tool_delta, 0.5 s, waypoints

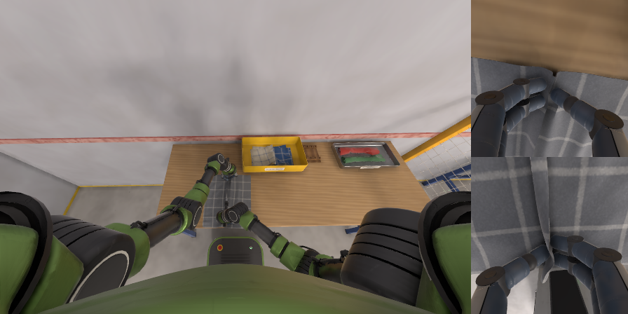R -51 964 162, 3 100 0, 100 -3 3, 0, tips 0 -8 142, 12 9 144, -12 9 143. L -42 962 436, -3 100 0, 100 3 4, 5, tips 0 10 143, 12 -12 145, -12 -12 145. Base. Head 0 58. Camera 978, 0 85 53, 100 0 0

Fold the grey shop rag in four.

R500500501500500500500t500522488i500482492m500483493 L499499503500500500495t500477486i500520491m500520491 B500500500
